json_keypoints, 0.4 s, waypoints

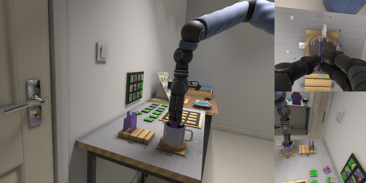R 593 -60 131, -3 4 -100, -44 90 5, 0, tips 0 -11 176, 15 10 178, -15 9 178. Camera 213 521 359, 73 -66 -18, -66 -75 6
{"arm": {"points": [596.8, -64.6, 250.5, 597.6, -68.7, 130.2, 588.8, -50.8, 131.2], "thumb": [0.0, -10.8, 176.0], "index": [15.2, 10.0, 177.7], "middle": [-15.2, 9.5, 177.8]}}

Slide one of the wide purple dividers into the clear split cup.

{"arm": {"points": [595.8, -64.5, 254.5, 599.1, -72.0, 134.0, 587.3, -47.4, 135.3], "thumb": [0.0, -16.1, 176.2], "index": [15.2, 15.2, 177.8], "middle": [-15.2, 15.7, 177.9]}}
